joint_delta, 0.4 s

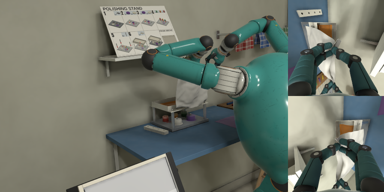R joints 147 58 -92 130 74 -83 -74, 473 -53 347, 77 0 -64, -64 -1 -77, 0, tips 0 3 143, 12 16 145, -12 14 146. L joints 115 66 -55 137 -111 102 91, 470 125 349, 77 0 -64, 64 -2 77, 0, tips 0 -3 143, 12 -17 146, -12 -15 146. Torso joints 426. Base. Camera -725 1092 558, 84 -50 -21, -52 -85 -7

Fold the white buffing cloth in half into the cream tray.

R516499472520400484540500t500504498i500497499m500495498 L505499484518397501503500t500495497i500505499m500504499 B500500500
